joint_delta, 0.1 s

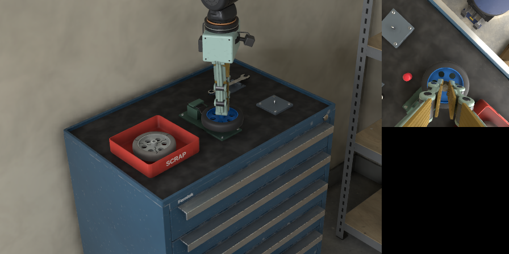R joints -10 44 81 0 55 154, 912 150 85, 0 0 -100, -58 81 0, 12. Torso joints 152. Camera -209 1211 1001, 65 -54 -54, -66 -75 -3

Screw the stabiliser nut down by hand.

R500500501500499601488
